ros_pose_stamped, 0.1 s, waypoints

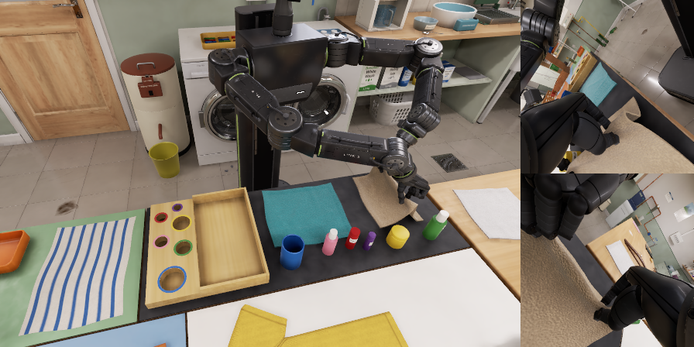R 592 186 72, 21 -3 -98, 16 99 0, 2, tips 13 22 104, 16 34 102, 5 38 53, -8 36 47, -18 35 43. L 458 202 73, 21 -3 -98, 16 99 0, 0, tips 13 -25 104, 15 -38 104, 5 -38 52, -9 -36 47, -18 -35 43. Base. Camera 941 -455 715, -67 29 -69, 39 92 2
right_pose: {position: {x: 0.5915, y: 0.1859, z: 0.0724}, orientation: {x: 0.078, y: 0.991, z: -0.007, w: 0.104}}
right_gripper: {position: 0.0019}
right_thumb: {thumb_x: 0.0131, thumb_y: 0.0215, thumb_z: 0.1042}
right_index: {index_x: 0.0155, index_y: 0.0344, index_z: 0.1022}
right_middle: {middle_x: 0.0052, middle_y: 0.0377, middle_z: 0.0530}
right_ring: {ring_x: -0.0083, ring_y: 0.0360, ring_z: 0.0472}
right_little: {little_x: -0.0180, little_y: 0.0348, little_z: 0.0430}
left_pose: {position: {x: 0.4580, y: 0.2020, z: 0.0728}, orientation: {x: 0.080, y: 0.991, z: -0.009, w: 0.106}}
left_gripper: {position: 0.0001}
left_thumb: {thumb_x: 0.0128, thumb_y: -0.0253, thumb_z: 0.1042}
left_index: {index_x: 0.0149, index_y: -0.0379, index_z: 0.1037}
left_middle: {middle_x: 0.0051, middle_y: -0.0381, middle_z: 0.0524}
left_ring: {ring_x: -0.0089, ring_y: -0.0358, ring_z: 0.0468}
left_little: {little_x: -0.0183, little_y: -0.0347, little_z: 0.0426}
base: {forward: 0.0000, left: 0.0000, turn_left: 0.000}

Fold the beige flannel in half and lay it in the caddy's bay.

right_pose: {position: {x: 0.5556, y: 0.2016, z: 0.1231}, orientation: {x: 0.081, y: 0.991, z: -0.007, w: 0.104}}
right_gripper: {position: 0.0000}
right_thumb: {thumb_x: 0.0191, thumb_y: 0.0655, thumb_z: 0.0802}
right_index: {index_x: 0.0234, index_y: 0.0040, index_z: 0.0752}
right_middle: {middle_x: 0.0052, middle_y: 0.0378, middle_z: 0.0529}
right_ring: {ring_x: -0.0088, ring_y: 0.0345, ring_z: 0.0475}
right_little: {little_x: -0.0177, little_y: 0.0347, little_z: 0.0430}
left_pose: {position: {x: 0.4213, y: 0.2014, z: 0.1238}, orientation: {x: 0.080, y: 0.991, z: -0.009, w: 0.105}}
left_gripper: {position: 0.0000}
left_thumb: {thumb_x: 0.0189, thumb_y: -0.0667, thumb_z: 0.0799}
left_index: {index_x: 0.0238, index_y: -0.0044, index_z: 0.0753}
left_middle: {middle_x: 0.0051, middle_y: -0.0373, middle_z: 0.0531}
left_ring: {ring_x: -0.0091, ring_y: -0.0361, ring_z: 0.0465}
left_little: {little_x: -0.0176, little_y: -0.0339, little_z: 0.0433}
base: {forward: 0.0003, left: 0.0003, turn_left: 0.000}
